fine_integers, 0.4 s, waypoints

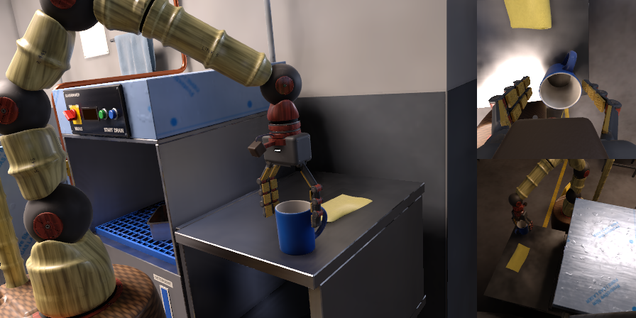R 381 -324 972, -1 0 -100, -10 -100 0, 112. Camera -254 -806 1298, 70 68 -23, 67 -73 -12
38147,-32378,97200,31369,-1565,-98,11197

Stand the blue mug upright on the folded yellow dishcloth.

38163,-32404,97077,31350,-1569,-69,7195
